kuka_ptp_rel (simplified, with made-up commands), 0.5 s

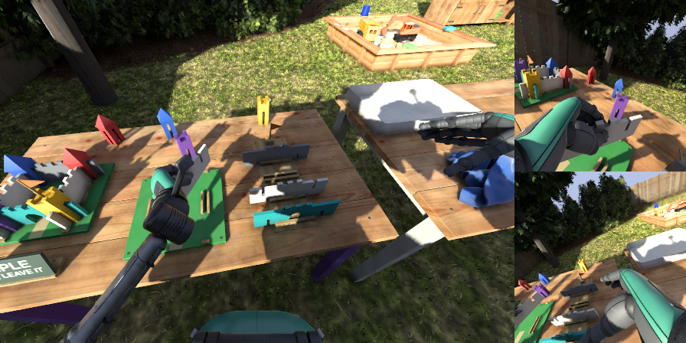R joints -36 57 56 123 110 -55 28, 416 -337 300, 14 81 -57, 98 -18 -1, 96, tips 15 -12 123, 21 106 124, 4 106 125, -13 107 122, -28 104 102. L joints -1 24 -25 131 -35 -75 116, 486 191 134, 73 -24 -64, -39 -91 -10, 3, tips 18 -41 122, 22 -60 124, 5 -58 122, -12 -68 122, -28 -70 110. Torso joints 224. Base. Head 0 41. Camera 147 0 550, 64 0 -77, 0 -100 0

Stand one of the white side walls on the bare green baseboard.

L: PTP_REL {A1 -4.48, A2 -1.25, A3 7.25, A4 0.90, A5 -6.09, A6 -9.34, A7 7.18}
L: GRIP(0.0)
